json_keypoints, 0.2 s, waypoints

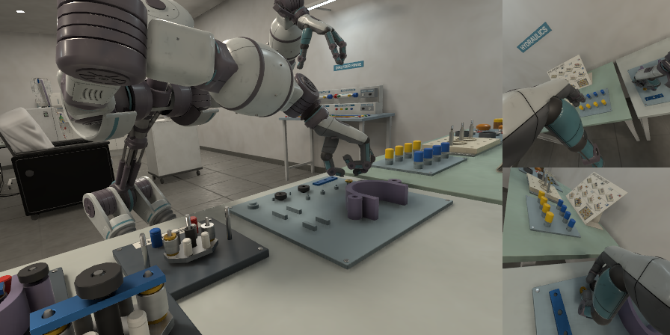R 726 85 23, 5 2 -100, 90 42 5, 8, tips 24 38 133, 26 78 136, 9 54 93. L 539 380 347, 0 0 -100, -100 0 0, 119, tips 22 14 152, 30 -130 154, 6 -130 154. Camera 941 -677 241, -55 80 -23, 83 55 -7
{"right": {"points": [720.6, 81.7, 142.8, 713.8, 78.6, 22.2, 739.2, 90.5, 23.7], "thumb": [23.9, 37.8, 133.3], "index": [26.1, 78.1, 135.7], "middle": [8.5, 54.3, 92.7]}, "left": {"points": [538.4, 379.9, 467.3, 469.1, 380.0, 347.2, 608.1, 380.1, 347.5], "thumb": [21.5, 13.6, 151.9], "index": [29.9, -129.6, 153.6], "middle": [5.8, -130.1, 154.5]}}

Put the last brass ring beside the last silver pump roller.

{"right": {"points": [720.8, 82.8, 130.8, 714.2, 79.8, 10.2, 739.1, 91.4, 11.7], "thumb": [24.4, 37.9, 133.3], "index": [25.8, 78.0, 135.5]}, "left": {"points": [538.8, 380.0, 467.1, 469.4, 380.1, 347.0, 608.4, 380.2, 347.2]}}
